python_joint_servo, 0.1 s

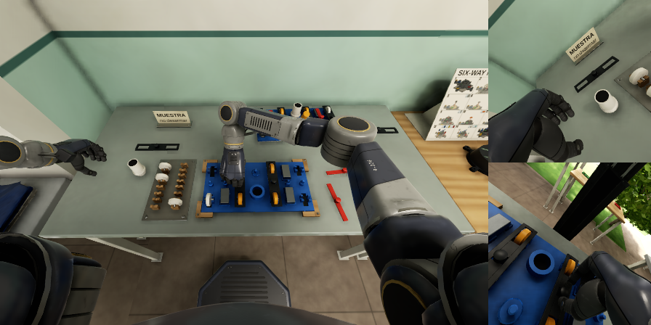R joints -1 76 -92 54 110 -101 -123, 414 20 888, 1 0 -100, -100 2 -1, 7, tips 15 28 125, 16 56 126, 7 44 67, -11 42 60, -21 41 54. L joints 93 104 -115 96 109 -28 -9, 435 478 957, 0 0 -100, -100 3 0, 40, tips 15 -19 125, 21 -74 125, 4 -75 125, -13 -75 122, -28 -76 109. Torso joints 595. Base. Head 0 55. Camera 105 2 1446, 57 0 -82, 0 -100 0
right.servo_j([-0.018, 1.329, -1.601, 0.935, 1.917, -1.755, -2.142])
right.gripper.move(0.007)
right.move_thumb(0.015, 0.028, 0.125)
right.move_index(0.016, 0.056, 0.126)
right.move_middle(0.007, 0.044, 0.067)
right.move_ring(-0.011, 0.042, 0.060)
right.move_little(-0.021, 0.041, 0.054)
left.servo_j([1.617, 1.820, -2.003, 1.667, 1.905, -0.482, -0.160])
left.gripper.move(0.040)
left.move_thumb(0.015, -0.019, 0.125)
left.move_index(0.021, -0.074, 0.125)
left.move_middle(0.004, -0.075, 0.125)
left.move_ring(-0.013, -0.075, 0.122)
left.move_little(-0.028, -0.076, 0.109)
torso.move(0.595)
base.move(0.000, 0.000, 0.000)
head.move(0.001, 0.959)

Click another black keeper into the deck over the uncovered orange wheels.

right.servo_j([-0.024, 1.315, -1.605, 0.919, 1.907, -1.747, -2.154])
right.gripper.move(0.000)
right.move_thumb(0.016, 0.034, 0.123)
right.move_index(0.017, 0.052, 0.125)
right.move_middle(0.007, 0.044, 0.068)
right.move_ring(-0.011, 0.041, 0.061)
left.servo_j([1.613, 1.819, -2.003, 1.663, 1.905, -0.483, -0.159])
left.move_thumb(0.015, -0.019, 0.124)
head.move(0.000, 0.958)
